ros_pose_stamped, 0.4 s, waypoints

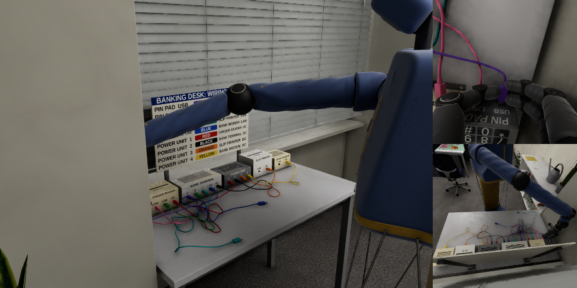R 987 136 30, 7 -1 -100, 32 95 2, 7, tips 0 -19 161, 15 9 162, -15 12 162. Camera 118 1081 721, 44 -85 -29, -89 -45 -2
pose: {position: {x: 0.9870, y: 0.1356, z: 0.0297}, orientation: {x: 0.164, y: 0.986, z: 0.002, w: 0.036}}
gripper: {position: 0.0069}
thumb: {thumb_x: 0.0000, thumb_y: -0.0187, thumb_z: 0.1606}
index: {index_x: 0.0152, index_y: 0.0093, index_z: 0.1616}
middle: {middle_x: -0.0152, middle_y: 0.0121, middle_z: 0.1624}

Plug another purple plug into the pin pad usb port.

pose: {position: {x: 0.9802, y: 0.1404, z: 0.0248}, orientation: {x: 0.159, y: 0.987, z: -0.005, w: 0.030}}
gripper: {position: 0.0000}
thumb: {thumb_x: 0.0000, thumb_y: 0.0014, thumb_z: 0.1484}
index: {index_x: 0.0152, index_y: -0.0046, index_z: 0.1526}
middle: {middle_x: -0.0152, middle_y: 0.0001, middle_z: 0.1531}
